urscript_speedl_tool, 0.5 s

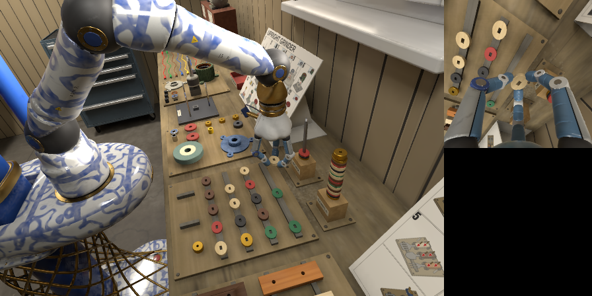R 73 462 522, 0 100 1, 98 0 21, 25, tips 0 -18 147, 20 12 146, -18 11 146. Base. Camera 532, -9 61 79, 99 14 0

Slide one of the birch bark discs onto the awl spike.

speedl(in_tool([0.010, 0.069, -0.199, 0.00, 0.00, 0.00]), a=5)
rq_move(236)
set_thumb([0.000, 0.000, 0.000])
set_index([-0.002, 0.000, -0.001])
set_middle([0.000, 0.000, 0.000])
set_base([0.000, 0.000, 0.000])
